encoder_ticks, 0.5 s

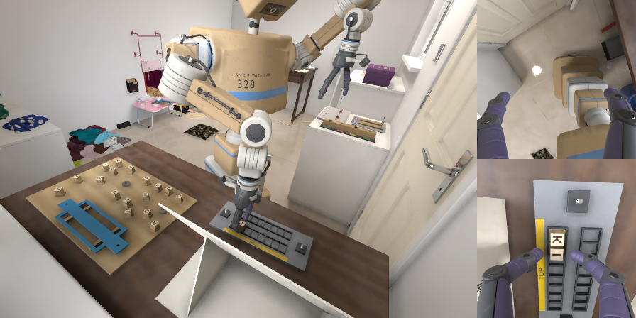R joints 92 27 -113 74 -67 7 19, 457 -279 784, 0 1 -100, -49 87 1, 36, tips 0 -26 146, 0 26 146. L joints 149 27 -112 118 -71 47 -91, 308 201 1090, 0 0 -100, 0 -100 0, 126, tips 0 75 146, 0 -74 147. Torso joints 460. Base. Camera 802 -574 1292, -68 50 -54, 54 84 10
3097,2351,757,2890,1282,2124,2267,36,0,-26,146,0,26,146,3746,2350,776,3387,1237,2585,1013,126,0,75,146,0,-74,147,460,0,0,2048

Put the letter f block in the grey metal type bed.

3132,2522,783,3162,1242,2046,2337,37,0,-28,146,0,26,147,3746,2351,776,3388,1237,2585,1014,126,0,75,146,0,-74,147,460,0,0,2048
